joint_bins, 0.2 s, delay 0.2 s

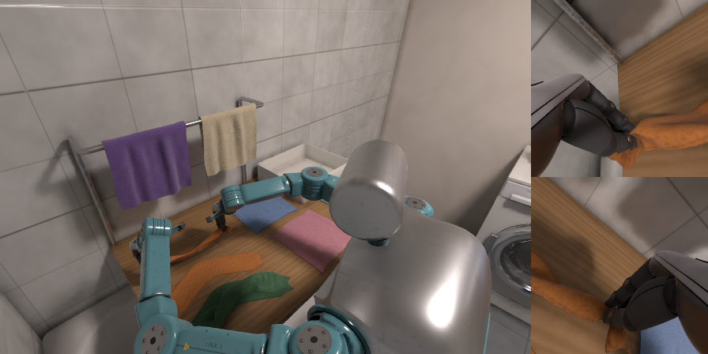R joints 104 1 -91 65 52 -85 83, 668 -6 85, 2 -2 -100, 95 -31 2, 0, tips 15 35 125, 21 49 125, 4 50 124. L joints 85 32 -57 73 40 -79 46, 718 264 84, 2 1 -100, -97 -24 -2, 1, tips 15 -33 126, 21 -49 125, 4 -49 127. Torso joints 184. Base. Camera 30 456 762, 57 -64 -51, -75 -66 -1

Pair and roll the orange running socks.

129 128 129 132 129 124 130 0 128 128 128 128 128 128 128 128 128 127 133 129 136 129 124 129 0 128 128 128 128 128 128 128 128 128 128 128 128 128
